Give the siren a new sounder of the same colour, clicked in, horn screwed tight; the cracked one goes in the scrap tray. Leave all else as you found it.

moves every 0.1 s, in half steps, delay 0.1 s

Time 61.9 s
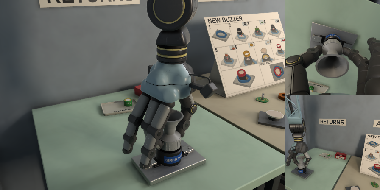C523 R514574368500600500418500443045t500464675i530597676m500533678r470595676e583418335

R500502498500602500500
R500502498498604500500
R500502498498604500500e449478481
R500502498500604500500
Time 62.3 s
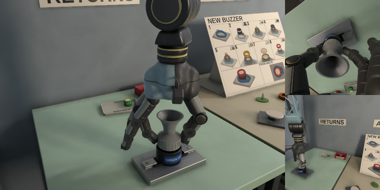C523 R514574368500600500401500514045t500464675i530597676m500533678r470595676e571411330

R500502498500608502500
R498502498500608502500e454484483
R498502498500608500500
R498502498500608500500
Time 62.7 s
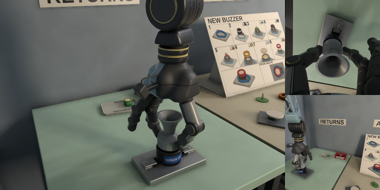C523 R514574368500600500439500579045t500464675i530597676m500533678r470595676e560407325

R498502500500610500500
R498502500500608502500e464492489
R498502500500606500500
R498502500500604500500
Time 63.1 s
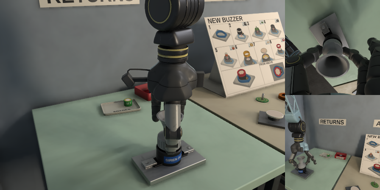C523 R514574368500600499513501599045t500464675i530597676m500533678r470595676e551405322

R498502500500604500500
R498502502502604500500e468496489
R498502502502604500500
R498502502500604500500
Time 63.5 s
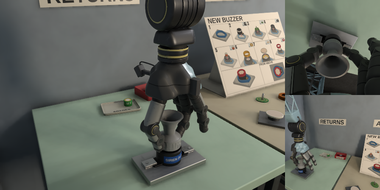C523 R514574368500600500578500563045t500464675i530597676m500533678r470595676e544404320

R498502502500604500500
R500502502500604500500
R500502502502604500500
R500502502502604500500
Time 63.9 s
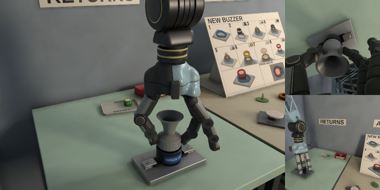C523 R514574368500600499600500492045t500464675i530597676m500533678r470595676e537403317

R500502502500604500500e476500493
R500502502500604502500
R502502502500594502500
R502500502500558500500
